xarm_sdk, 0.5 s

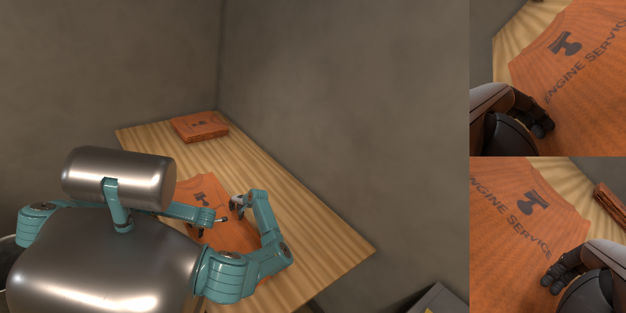R 600 -184 818, 0 0 -100, 70 72 0, 51, tips 15 13 124, 21 80 126, 4 80 125. L 452 -38 818, 0 0 -100, -70 -71 0, 52, tips 15 -13 124, 21 -80 126, 4 -80 125. Base. Camera -264 -284 1788, 80 13 -59, 23 -97 10
right.set_servo_cartesian([599.9, -183.6, 817.7, 179.9, 0.1, 135.7])
right.set_gripper_position(456)
right.move_thumb(15.1, 13.2, 124.4)
right.move_index(21.3, 79.6, 125.7)
right.move_middle(4.4, 79.6, 125.2)
left.set_servo_cartesian([452.0, -37.8, 817.7, -179.7, 0.0, -44.5])
left.set_gripper_position(456)
left.move_thumb(15.1, -13.2, 124.3)
left.move_index(21.2, -79.6, 125.6)
left.move_middle(4.1, -79.9, 125.2)
base.move(0.0, 0.0, 0.0)

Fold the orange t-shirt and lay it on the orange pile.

right.set_servo_cartesian([599.1, -183.4, 812.8, 180.3, 0.0, 135.7])
right.set_gripper_position(313)
right.move_thumb(15.0, 20.2, 124.5)
right.move_index(21.3, 69.8, 125.8)
right.move_middle(4.4, 70.5, 125.1)
left.set_servo_cartesian([452.3, -37.7, 813.9, -180.0, 0.2, -44.5])
left.set_gripper_position(319)
left.move_thumb(14.9, -20.2, 124.3)
left.move_index(21.2, -70.2, 125.7)
left.move_middle(4.1, -70.8, 125.2)
base.move(0.1, 0.1, 0.0)
